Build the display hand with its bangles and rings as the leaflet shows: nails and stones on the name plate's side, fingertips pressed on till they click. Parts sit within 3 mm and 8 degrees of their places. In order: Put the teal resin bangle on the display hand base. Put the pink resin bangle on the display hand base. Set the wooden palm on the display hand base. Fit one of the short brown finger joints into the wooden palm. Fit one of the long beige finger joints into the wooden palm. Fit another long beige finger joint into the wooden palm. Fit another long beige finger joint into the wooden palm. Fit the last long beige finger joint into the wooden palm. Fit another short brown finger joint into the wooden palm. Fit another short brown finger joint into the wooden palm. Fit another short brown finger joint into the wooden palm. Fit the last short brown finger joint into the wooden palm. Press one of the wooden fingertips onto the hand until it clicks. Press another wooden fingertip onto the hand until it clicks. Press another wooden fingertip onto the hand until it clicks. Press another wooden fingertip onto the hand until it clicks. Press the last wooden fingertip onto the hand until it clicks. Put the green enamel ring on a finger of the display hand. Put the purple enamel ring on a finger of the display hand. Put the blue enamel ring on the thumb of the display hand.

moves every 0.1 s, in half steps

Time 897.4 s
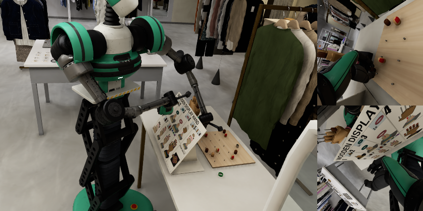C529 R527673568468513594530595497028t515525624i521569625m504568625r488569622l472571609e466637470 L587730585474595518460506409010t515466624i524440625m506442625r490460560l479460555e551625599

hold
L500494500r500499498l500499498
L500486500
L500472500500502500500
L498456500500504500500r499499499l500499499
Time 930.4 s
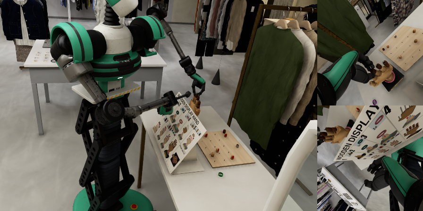C529 R526673568468513594530595497028t515525624i521569625m504568625r488569622l472571609e466637470 L581678616499600493400499500008t515468624i524444625m506445625r490457556l478458551e506567642

Lt500494499i499502500m500503499
L500500502t500499500i500500501m500500501
Lt500501500i500499500m500499500
Li500498500m500498500
L500500500t500501500i500497500m500498500
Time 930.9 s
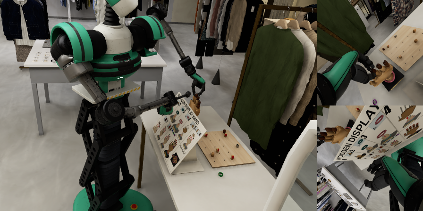C529 R526673568468513594530595497028t515525624i521569625m504568625r488569622l472571609e466637470 L581678616499600493400499500012t515470625i523442625m506443626r490457556l478458551e506566642

Lt500502500i500497500m500497500
Lt500505500i500494500m500492500r500502503l500501501
Lt500504500r500503504l501502505
Lt500501500r500500505l500501504
Lt500498500r500501504l500501503
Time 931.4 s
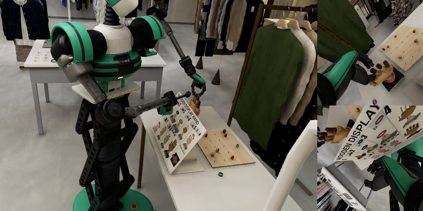C529 R527673568468513594530595497028t515525624i521569625m504568625r488569622l472571609e466637470 L581678616499600493400499500024t515474625i523435626m506435626r490459560l479460555e506566642

Lr500500502l500500502
Lr500500502
L500498500r500500502l500500502
Lr500500502
L500486498r500500502l500500502
L500466498r500500502
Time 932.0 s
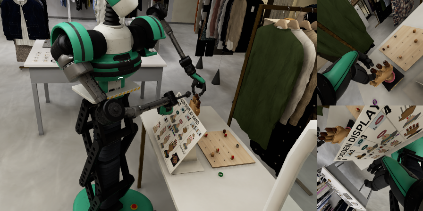C529 R527673568468513594530595497028t515525624i521569625m504568625r488569622l472571609e466637470 L581677616499600493400499500022t515472625i523435626m506435626r490459564l478460558e505566641

L506452499500496500500t500503500i500497500m500497500l501500501
L515452493502488500500
L538478483502480498500l501501501
L563520472504472498500
L584552466504468498500
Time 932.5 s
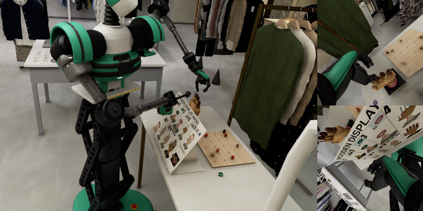C529 R526673568468513594530595497028t515525624i521569625m504568625r488569622l472571609e466637470 L588671613500600495401500487028t515475625i523432626m506432626r490459566l479461560e510562640

L590562464504466498500
L592562464504466496500
L590562462506464497500
L588560460506466497500
L588560460507466495500
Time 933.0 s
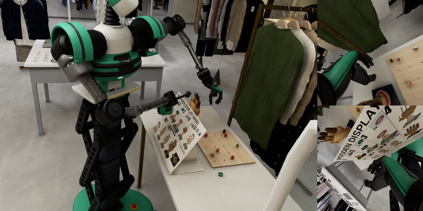C529 R527673568468513594530595497028t515525624i521569625m504568625r488569622l472571609e466637470 L610687604502600498409502459028t515475625i523432626m506432626r490459566l479461560e536581633

L586564464507468495500
L582572466506470497500
L569582472504474496500
L552590477504480496500
L536590485504486498500
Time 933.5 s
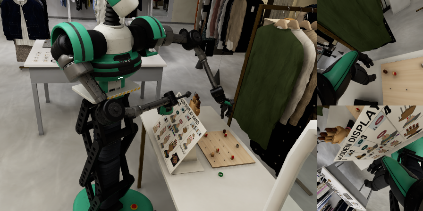C529 R527673568468513594530595497028t515525624i521569625m504568625r488569622l472571609e466637470 L627706596504600503422505438028t515475625i523432626m506432626r490459566l479461560e559595610

L521580490502492498500
L508562497
L502542500e508530463
L500524500
hold
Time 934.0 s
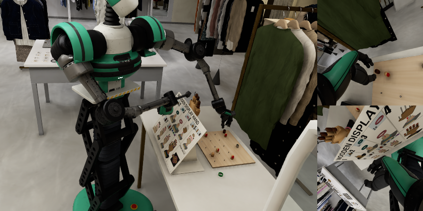C529 R527673568468513594530595497028t515525624i521569625m504568625r488569622l472571609e466637470 L630721595505600503424506435028t515475625i523432626m506432626r490459566l479461560e563605596

hold
hold
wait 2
L504516502
L508530503
L506538503
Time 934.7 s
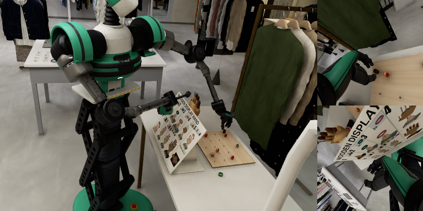C529 R527673568468513594530595497028t515525624i521569625m504568625r488569622l472571609e466637470 L631724595505600504424506435028t515475625i523432626m506432626r490459566l479461560e562609594

L504534502
L502528500
L500518498
L500508500
hold
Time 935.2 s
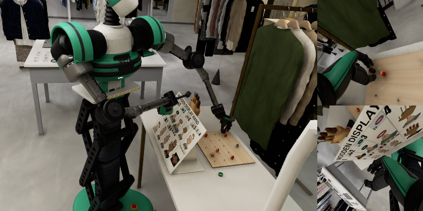C529 R527673568468513594530595497028t515525624i521569625m504568625r488569622l472571609e466637470 L631730596505600504424506435028t515475625i523432626m506432626r490459566l479461560e561615589

hold
Lt500495500i500504500m500504500
Lt500492500i500506500m500506500
Li500506500m500506500
Lt500494499i500506499m500506499
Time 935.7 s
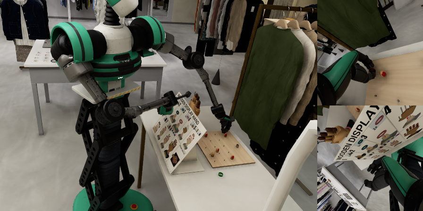C529 R527673568468513594530595497028t515525624i521569625m504568625r488569622l472571609e466637470 L631731596505600504424506435015t515468625i523438626m506438626r490459566l479461560e561615589

Lt500494499i500506499m500506499
Lt500497500i500504500m500503500
Lt500495498i500501499m500501499l500500499
Lt501491497i499502499m500503498r500500497l500500498
Lt501488496i499504498m500504497l501500497
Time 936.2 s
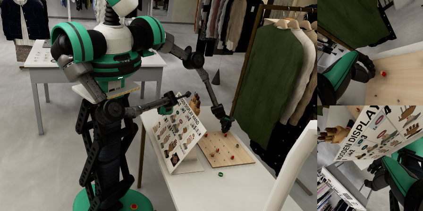C529 R527673568468513594530595497028t515525624i521569625m504568625r488569622l472571609e466637470 L631730596505600504424506435010t516465624i524440625m506440625r490459564l479461558e561615589

Lt501490497m500505498r500500497
Li499506498r500500497l501499497
hold
Lr500500497l500500498
Lr500500497l500500498
L500494500
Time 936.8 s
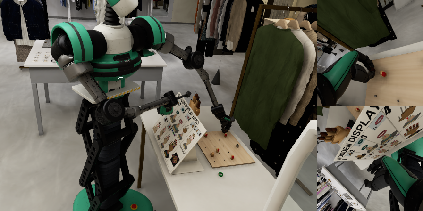C529 R527673568468513594530595497028t515525624i521569625m504568625r488569622l472571609e466637470 L631731596505600504424506435010t516465624i524441625m506440625r491460560l479461554e561615589

L498486500r500499497l500499498
L494474503502502500500
L481466510502506500500
L464452519500514500500t500490497r499499499l500499499
L447436527500518502500
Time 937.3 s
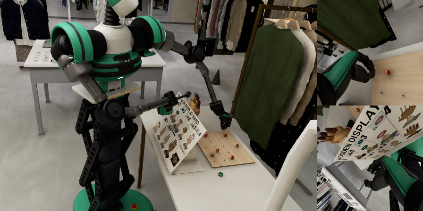C529 R527673568468513594530595497028t515525624i521569625m504568625r488569622l472571609e466637470 L628724597505600504421507439010t516465624i524441625m506440625r490459557l479459552e562607598

L437424532500522502500
L431418532498524502500t501490497r500499499l500499499
L429416531498526502500
L429416531498526502500
L431416532500526500500e407438590
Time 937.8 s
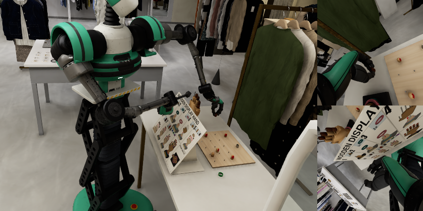C529 R527673568468513594530595497028t515525624i521569625m504568625r488569622l472571609e466637470 L612703605506600503410507456009t515465624i524441625m506440625r490457556l478458551e548587623

L431416532500524500500
L431416532498524502500
L431414534498526502500
L433414534500526502500
L433414534500526502500
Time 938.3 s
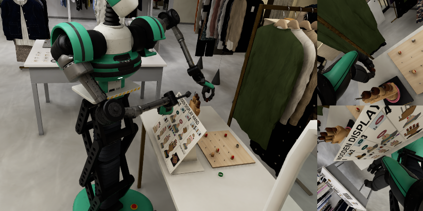C529 R527673568468513594530595497028t515525624i521569625m504568625r488569622l472571609e466637470 L595681613507600502403507476009t515465624i524441625m506440625r490457556l478458551e522571638

L433414534500526502500
L433416534500526500500
L439438530498522500500
L449478525498520502500
L464512517500514502500
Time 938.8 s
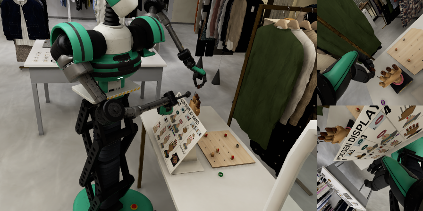C529 R526673568468513594530595497028t515525624i521569625m504568625r488569622l472571609e466637470 L580665620507600501400507496009t515465624i524441625m506440625r490457556l478458551e500555638

L483524508
L496520504500502502500
L500510500
hold
hold
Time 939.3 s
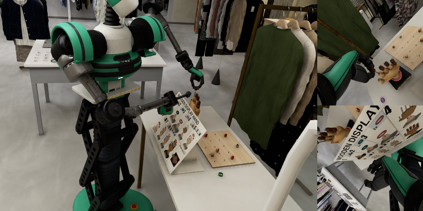C529 R527673568468513594530595497028t515525624i521569625m504568625r488569622l472571609e466637470 L578669622506600500400506500009t515465624i524441625m506440625r490457556l478458551e499558640

hold
hold
hold
hold
hold
L502506502496500502500
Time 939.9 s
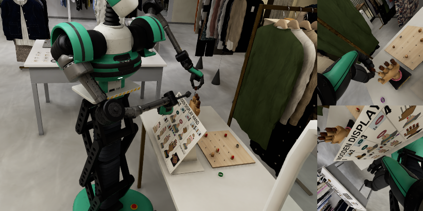C529 R527673568468513594530595497028t515525624i521569625m504568625r488569622l472571609e466637470 L578669622506600500400506499009t515465624i524441625m506440625r490457556l478458551e499558639

L504514504494500503500
L504518504496500504500
L502516502
L500514500
L500510500
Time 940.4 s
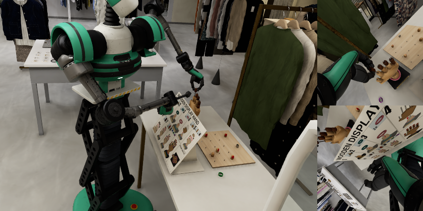C529 R527673568468513594530595497028t515525624i521569625m504568625r488569622l472571609e466637470 L579672622504600497400504499009t515465624i524441625m506440625r490457556l478458551e501561640

L498506500
hold
hold
hold
L502518500
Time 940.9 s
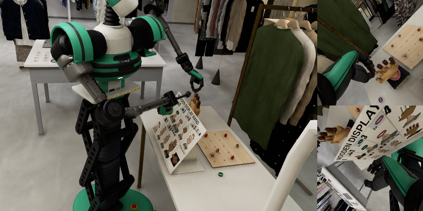C529 R527673568468513594530595497028t515525624i521569625m504568625r488569622l472571609e466637470 L578673622504600498400504499009t515465624i524441625m506440625r490457556l478458551e501562641

L500534498
L500538498
L500526500
L500514500
hold
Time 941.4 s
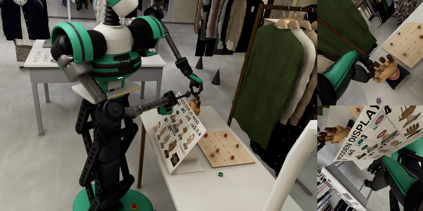C529 R527673568468513594530595497028t515525624i521569625m504568625r488569622l472571609e466637470 L579680622504600498400504499009t515465624i524441625m506440625r490457556l478458551e501568642

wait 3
Lt501495498i500502499m500503499
L500500500t500499500i500500501m500501500
Lt500501500i500499500m500499500
Lt500501500i500498500m500498500
Lt500502500i500498500m500497500
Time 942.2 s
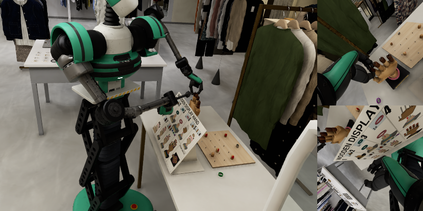C529 R527673568468513594530595497028t515525624i521569625m504568625r488569622l472571609e466637470 L578680622504600498400504499013t515467624i524440625m506439625r490457556l478458551e501568642

Lt500502500i500497500m500497500
Lt500503500m500497500
L500498500t500503500r500501502l500501501
Li500498500r500503503
Lm500499500r500502506l501502505
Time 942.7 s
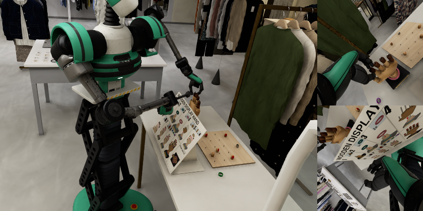C529 R527673568468513594530595497028t515525624i521569625m504568625r488569622l472571609e466637470 L579680622504600498400504499020t515471624i524436625m506435625r490459557l478459552e501568642

Lt500501500r500501504l501501503
Lr500500503l501501506
L500498500r500500502l500501504
Lr500500502l500501504
L500486500r500500502
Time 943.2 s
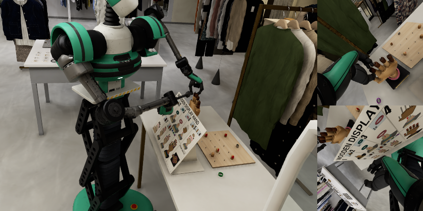C529 R527673568468513594530595497028t515525624i521569625m504568625r488569622l472571609e466637470 L579680622504600498400504499022t515472624i524435625m506435625r490460563l478461558e501568642

L500466500r500500502
L500444500500506500500r500500502
L500428500500516500500
L503434490500526500500t500503500i500497500m500497500
L507458473500534500500
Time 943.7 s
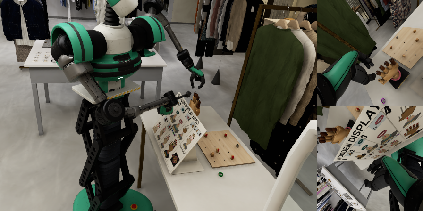C529 R526673568468513594530595497028t515525624i521569625m504568625r488569622l472571609e466637470 L579667622504600498400504509023t515472624i524435625m506434625r490460565l478461559e500556639

L512490453498540500500i500497500
L518518439498540500500
L523536432498540498500
L523542428500540498500
L521540428500540498500
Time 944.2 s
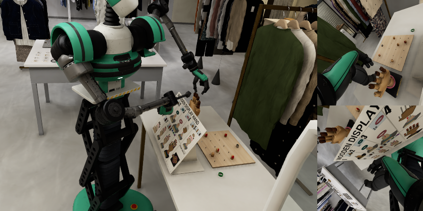C529 R527673568468513594530595497028t515525624i521569625m504568625r488569622l472571609e466637470 L583671607503600496409505542028t515474624i524432625m506432625r490460566l478461559e508561640

L521540428500538500500
L521540428500538500500
L521540428500540498500
L521540428500540498500
L521540428500540498500
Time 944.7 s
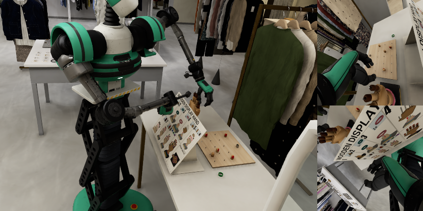C529 R527673568468513594530595497028t515525624i521569625m504568625r488569622l472571609e466637470 L587681588502600495429505570028t515474624i524432625m506432625r490460566l478461559e524571638

L521540428500540500500
L521540428500540500500
L521540430500538498500
L521538428500538498500
L521538428500538498500
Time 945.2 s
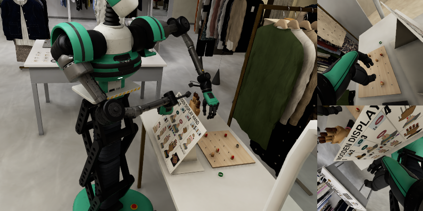C529 R527673568468513594530595497028t515525624i521569625m504568625r488569622l472571609e466637470 L592692570501600494457506590028t515474624i524432625m506432625r490460566l478461559e541581629

L521538428500540498500
L521538430500540498500
L521538428500540498500
L521540428500538500500e555542429
L521540428500538500500e554540419
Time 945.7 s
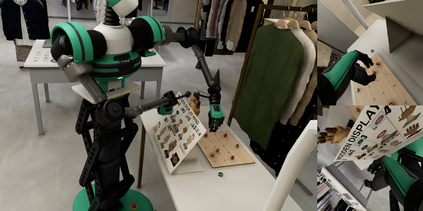C529 R527673568468513594530595497028t515525624i521569625m504568625r488569622l472571609e466637470 L597702552499600494490506599028t515474624i524432625m506432625r490460566l478461559e556593614

L523540428500540498500e548544412
L521550430500540498500
L518556439500532498500
L512562459500522498500
L506556478500512498500
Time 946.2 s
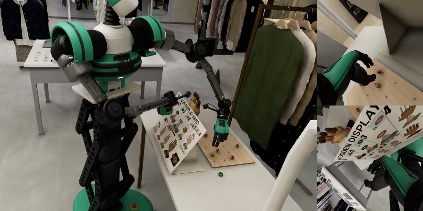C529 R527673568468513594530595497028t515525624i521569625m504568625r488569622l472571609e466637470 L601715536498600494519507598028t515474624i524432625m506432625r490460566l478461559e564606592

L501542492
L500522498
hold
L500502500
hold
hold
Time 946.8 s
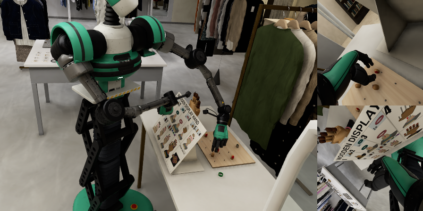C529 R527673568468513594530595497028t515525624i521569625m504568625r488569622l472571609e466637470 L601721535499600494521507598028t515474624i524432625m506432625r490460566l478461559e563612587

hold
L498514498
L499528494
L497536492500502500500
L499532494
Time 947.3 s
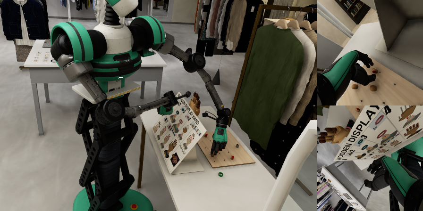C529 R527673568468513594530595497028t515525624i521569625m504568625r488569622l472571609e466637470 L601727534498600494522507597028t515474624i524432625m506432625r490460566l478461559e562616583

L498526496
L500518498
hold
L500502500
hold
Lt500495500i500504500m500505500
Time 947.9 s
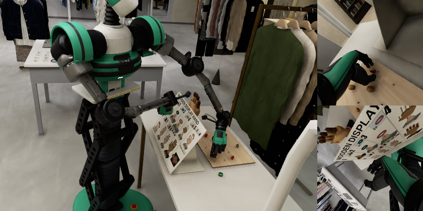C529 R527673568468513594530595497028t515525624i521569625m504568625r488569622l472571609e466637470 L601730534499600494522507597028t515474624i524432625m506432625r490460566l478461559e560621579

hold
Lt500495500i500504500m500505500
Lt500496500i500504500m500505500
Lt500496500i500504500m500505500
Lt500496500i500504500m500505500
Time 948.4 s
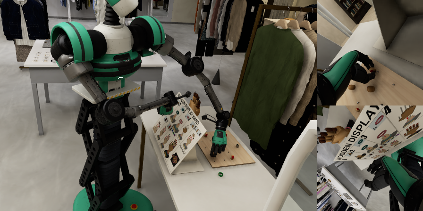C529 R527673568468513594530595497028t515525624i521569625m504568625r488569622l472571609e466637470 L601730534499600494522506597014t515468624i524438625m506440625r490460566l478461559e560621579

Lt500496500i500505500m500504500
Lt500501500i500505500m500501500
Lt500497499i499501499m500502499
Lt501490497i499502499m500504498r500500499l500500499
Lt501487496i499502499r500500497l501500497
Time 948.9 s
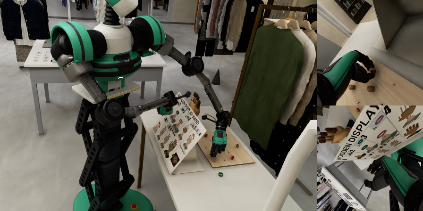C529 R527673568468513594530595497028t515525624i521569625m504568625r488569622l472571609e466637470 L601730534499600494522506597010t515466624i524440625m507442625r490460565l478461559e560621579

Lt501489497i499504499
Li499506498m499505498r500500497l501499497
Lr500500497l501499497
hold
Lt500490497r500500497l500500498
